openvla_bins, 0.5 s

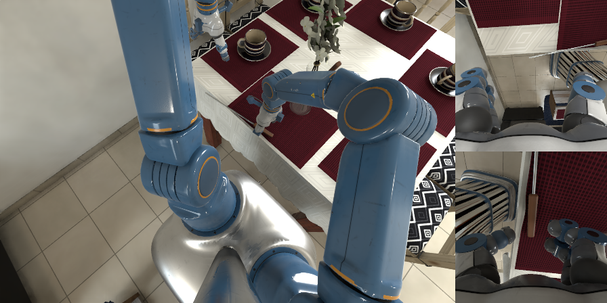R 143 -106 777, 0 36 93, 61 -74 28, 41, tips 0 -33 108, 15 31 110, -15 31 110. L -57 -363 691, 0 36 93, 68 68 -26, 115, tips 0 72 116, 15 -71 117, -15 -71 117. Camera 754, 0 -36 -93

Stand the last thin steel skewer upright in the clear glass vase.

127 133 149 128 126 129 67 128 132 128 128 124 128 128 123 128 128 128 128 128 128 128 255 128 128 128 128 128 128 128 128 128
